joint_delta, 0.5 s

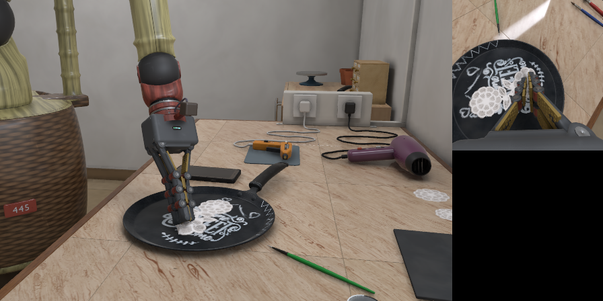R joints -39 31 19 124 -118 29 -28, 490 220 791, 53 -13 -84, 2 -99 16, 3. Torso joints 198. Camera 1083 -118 1097, -78 56 -27, 59 81 0

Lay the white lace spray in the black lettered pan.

R500494494506513497485542
